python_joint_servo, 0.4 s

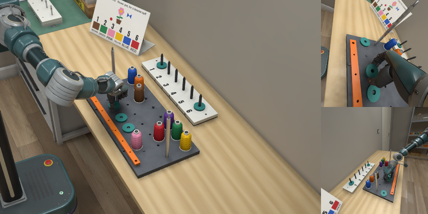R joints 75 81 -112 115 95 -25 -36, 387 -247 852, -2 1 -100, 55 83 0, 42, tips 15 18 124, 24 74 125, 6 75 125, -10 40 61, -21 40 55. Torso joints 750. Base. Camera -129 -1621 2140, 35 66 -67, 89 -45 2
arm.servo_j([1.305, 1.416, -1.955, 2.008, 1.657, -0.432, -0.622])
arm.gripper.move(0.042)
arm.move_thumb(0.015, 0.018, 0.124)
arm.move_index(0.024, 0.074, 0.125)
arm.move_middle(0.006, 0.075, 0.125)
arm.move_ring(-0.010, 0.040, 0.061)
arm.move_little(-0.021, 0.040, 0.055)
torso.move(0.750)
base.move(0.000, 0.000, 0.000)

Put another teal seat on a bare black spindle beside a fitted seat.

arm.servo_j([1.416, 1.400, -1.836, 2.064, 1.519, -0.590, -0.259])
arm.gripper.move(0.027)
arm.move_thumb(0.015, 0.026, 0.123)
arm.move_index(0.023, 0.070, 0.125)
arm.move_middle(0.006, 0.070, 0.124)
arm.move_ring(-0.010, 0.041, 0.059)
arm.move_little(-0.021, 0.040, 0.053)
